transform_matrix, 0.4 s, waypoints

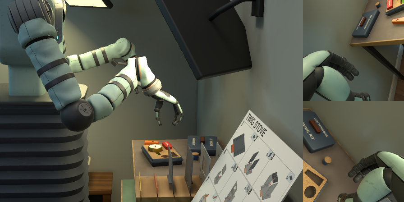R 427 -85 153, 0 0 -100, 99 10 0, 33, tips 12 17 104, 18 62 105, 3 62 105. L 362 411 152, 0 0 -100, -83 56 0, 35, tips 13 -16 104, 18 -63 105, 4 -64 105. Camera 286 -1657 568, 6 98 -21, 100 -6 1
right matrix: -0.100 0.995 0.004 0.427 0.995 0.100 0.004 -0.085 0.003 0.005 -1.000 0.153; gripper: 0.033; thumb: 0.012 0.017 0.104; index: 0.018 0.062 0.105; middle: 0.003 0.062 0.105
left matrix: -0.564 -0.826 0.000 0.362 -0.826 0.564 0.003 0.411 -0.002 0.002 -1.000 0.152; gripper: 0.035; thumb: 0.013 -0.016 0.104; index: 0.018 -0.063 0.105; middle: 0.004 -0.064 0.105

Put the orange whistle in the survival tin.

right matrix: -0.044 0.999 -0.001 0.421 0.999 0.044 -0.003 -0.239 -0.003 -0.002 -1.000 0.164; index: 0.018 0.063 0.105
left matrix: -0.865 -0.502 0.004 0.371 -0.502 0.865 0.000 0.302 -0.004 -0.002 -1.000 0.125; gripper: 0.034; thumb: 0.013 -0.015 0.104; index: 0.018 -0.062 0.105; middle: 0.004 -0.062 0.105
